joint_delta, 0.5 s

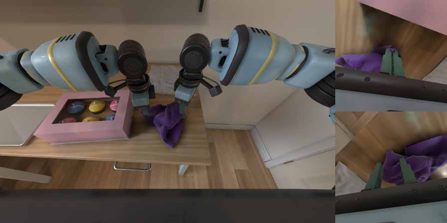R joints 126 24 -92 100 95 -89 12, 490 -67 64, 1 1 -100, -90 44 0, 38. L joints 125 28 -92 105 95 -89 -4, 477 87 54, -1 -1 -100, 99 16 -1, 2. Torso joints 369. Base. Head 0 52. Camera 203 0 403, 62 0 -79, 0 -100 0

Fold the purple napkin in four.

R496496498498496503525500 L500500504497501496460498 B500500500 E500500
